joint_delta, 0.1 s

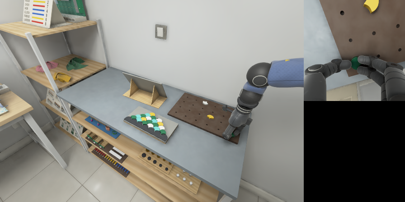R joints 115 50 -129 117 -66 3 -161, 674 -339 19, 3 -3 -100, 70 -72 4, 14, tips 0 -19 158, 15 18 160, -15 18 160. Torso joints 603. Camera 141 5 631, 78 10 -62, 13 -99 -1

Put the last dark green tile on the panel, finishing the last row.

R505502502502496504500486t500504498i500496498m500497498
